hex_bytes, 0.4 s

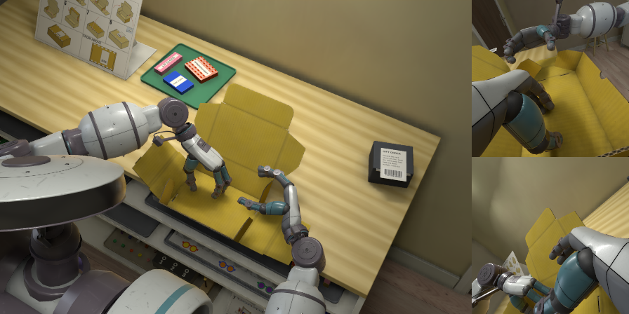R 86 1263 909, -86 8 50, 50 -7 86, 90, tips 21 3 154, 30 113 155, 6 113 154. L -54 1360 968, -4 96 -29, -95 5 32, 48, tips 23 -23 153, 30 -92 155, 6 -92 154. Base. Camera 2206, 2 78 63, 100 -3 0

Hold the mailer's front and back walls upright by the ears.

81F8227FD8008008003E1800800800800800800800800800800800800800800800C0080E7857EE80084B7F38098297ED800800800
